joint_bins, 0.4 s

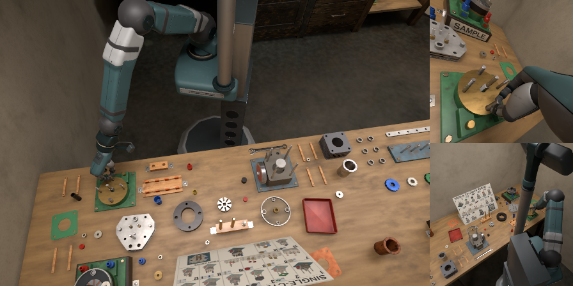R joints -63 48 99 -5 2, 324 563 78, 0 3 -100, 47 88 2, 1, tips 16 35 124, 16 57 125, 7 45 62. Torso joints 674. Base. Camera -157 865 1014, 10 -48 -87, -98 -18 -1

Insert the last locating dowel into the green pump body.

128 129 129 126 128 0 128 128 128 128 128 128 128 128 128 128 128 128 128
